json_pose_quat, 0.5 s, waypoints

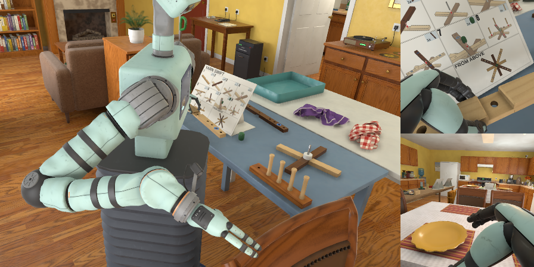R 271 -471 1113, 72 23 -66, 52 -81 28, 81, tips 13 -10 103, 18 89 104, 3 90 105. L 29 664 882, 31 -36 -88, -75 -66 0, 30, tips 12 -16 104, 20 -58 105, 6 -58 105. Base. Camera 220 -968 1606, -8 88 -47, 99 12 5
{"right": {"position": [0.271, -0.471, 1.113], "rotation": [0.015, 0.857, 0.310, 0.412], "gripper": 0.081, "thumb": [0.013, -0.010, 0.103], "index": [0.018, 0.089, 0.104], "middle": [0.003, 0.090, 0.105]}, "left": {"position": [0.029, 0.664, 0.882], "rotation": [0.102, 0.882, -0.402, 0.225], "gripper": 0.030, "thumb": [0.012, -0.016, 0.104], "index": [0.020, -0.058, 0.105], "middle": [0.006, -0.058, 0.105]}, "base": [0.000, 0.000, 0.000]}

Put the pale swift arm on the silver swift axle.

{"right": {"position": [0.270, -0.472, 1.112]}, "left": {"position": [0.104, 0.625, 0.946], "rotation": [0.102, 0.881, -0.402, 0.226], "gripper": 0.015, "thumb": [0.016, -0.046, 0.094], "index": [0.018, -0.044, 0.101], "middle": [0.005, -0.042, 0.099]}, "base": [0.000, -0.001, 0.000]}
